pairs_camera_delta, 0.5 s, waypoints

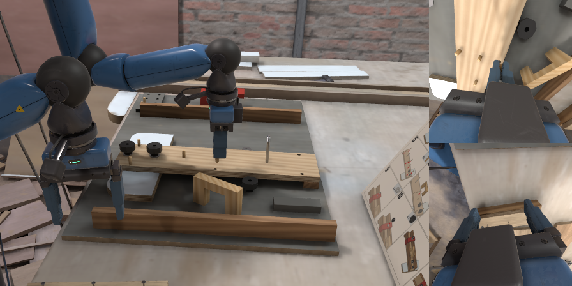R -205 112 786, 4 89 46, 99 -8 7, 90. L 12 19 1098, -2 89 46, 3 46 -89, 7. Base. Camera 1411, 2 -89 -46

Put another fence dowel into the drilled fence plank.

R: position x=+0 y=+0 z=+0 | L: position x=-3 y=+9 z=+6 rotation rx=-0.2 ry=+0.1 rz=-0.1 grip=-7 | base forward=+0 left=+0 turn_left=+0.0
